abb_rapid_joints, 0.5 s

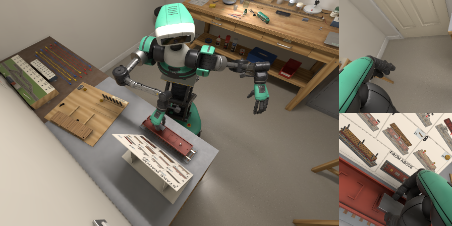R joints 101 14 -89 96 59 -96 101, 514 48 945, -5 6 -100, 93 -35 -7, 14, tips 15 26 124, 15 65 125, 6 45 62, -10 43 56, -22 41 51. L joints 136 138 -85 131 78 -95 12, 240 540 1028, -1 0 -100, -90 -43 1, 96, tips 15 12 123, 21 -106 124, 4 -106 125, -13 -107 122, -28 -104 102. Torso joints 212. Base. Camera 927 305 1826, -50 -23 -84, -34 94 -5
T_ROB_R: MoveAbsJ [101.2,14.1,-88.8,96.1,59.3,-96.1,101.1], vmax, fine, tool0;
T_ROB_R: g_MoveTo 14.1;
T_ROB_R: Set_thumb [15.1,25.9,124.2];
T_ROB_R: Set_index [14.9,65.1,125.4];
T_ROB_R: Set_middle [6.5,44.8,62.4];
T_ROB_R: Set_ring [-10.1,43.2,55.8];
T_ROB_R: Set_little [-21.8,41.4,51.1];
T_ROB_L: MoveAbsJ [136.0,137.8,-84.5,130.7,78.4,-94.8,12.5], vmax, fine, tool0;
T_ROB_L: g_MoveTo 96.0;
T_ROB_L: Set_thumb [15.1,12.0,123.1];
T_ROB_L: Set_index [21.1,-105.7,124.2];
T_ROB_L: Set_middle [4.0,-106.2,125.3];
T_ROB_L: Set_ring [-12.5,-106.9,121.5];
T_ROB_L: Set_little [-28.1,-104.4,102.2];
Set_torso [211.7];
Set_base [0.0,0.0,0.0];

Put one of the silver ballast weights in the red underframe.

T_ROB_R: MoveAbsJ [100.4,14.4,-89.1,96.4,58.6,-95.0,101.3], vmax, fine, tool0;
T_ROB_R: g_MoveTo 0.0;
T_ROB_R: Set_thumb [16.9,45.8,118.6];
T_ROB_R: Set_index [18.1,45.2,118.6];
T_ROB_R: Set_middle [6.4,45.0,63.1];
T_ROB_R: Set_ring [-10.3,43.5,55.6];
T_ROB_R: Set_little [-21.4,41.3,51.2];
T_ROB_L: MoveAbsJ [136.0,137.8,-84.6,130.7,78.4,-94.8,12.5], vmax, fine, tool0;
Set_base [0.2,-0.3,0.0];
